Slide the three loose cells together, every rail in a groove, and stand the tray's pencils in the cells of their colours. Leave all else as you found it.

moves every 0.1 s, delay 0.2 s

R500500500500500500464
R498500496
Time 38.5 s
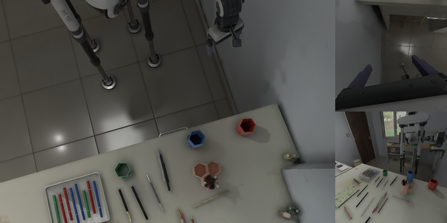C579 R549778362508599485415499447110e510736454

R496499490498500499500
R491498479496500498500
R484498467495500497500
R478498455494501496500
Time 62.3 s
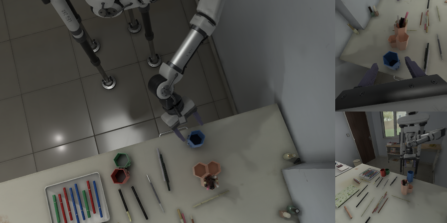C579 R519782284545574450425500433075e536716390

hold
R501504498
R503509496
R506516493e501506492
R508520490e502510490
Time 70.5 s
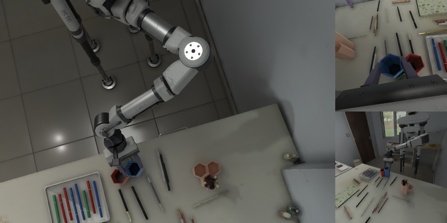C579 R466795250531574440411500454054e519724333

hold
R500502500500500500500
hold
hold
R500500500
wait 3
R500500500500500500515
hold
hold
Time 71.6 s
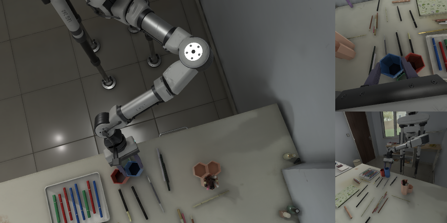C579 R466795250531574440411500454054e519725333

hold
hold
R499498502
R498495504
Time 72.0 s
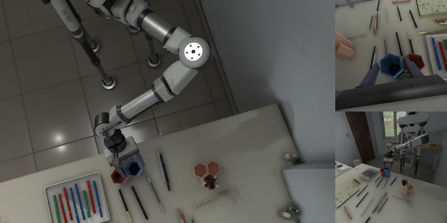C579 R466795250531574440411500454069e519725333

R496488508
R493481510
R486474509499502500500
R479471504499504499460
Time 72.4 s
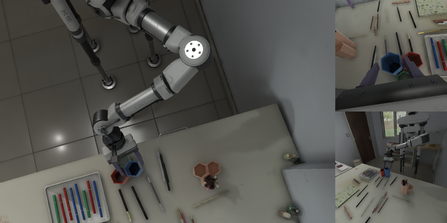C579 R464790253531574440411500454069e520722334

R469472495499505499460
R461476485499506500460e478489478
R454485479499506500500e471494471
R450495476498506500460e467501467
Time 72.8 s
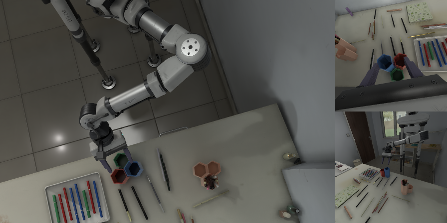C579 R452779251527572437408500460063e514717329

R452508477498506499467e467509468
R458520479498506499500e468515471
R467533484499506500500
R476543488499505500500
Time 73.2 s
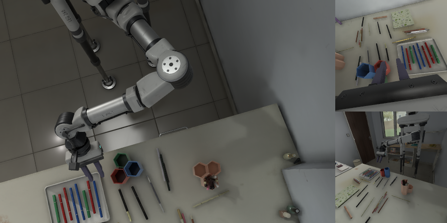C579 R432781242523571433405501468029e500719316

R486547493499503500500
R492544497499502500500
R497533499499502500500
R499522499
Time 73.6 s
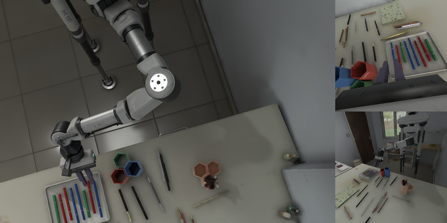C579 R425800239519570431404500473016e494731310

R500511500
hold
hold
R500500500
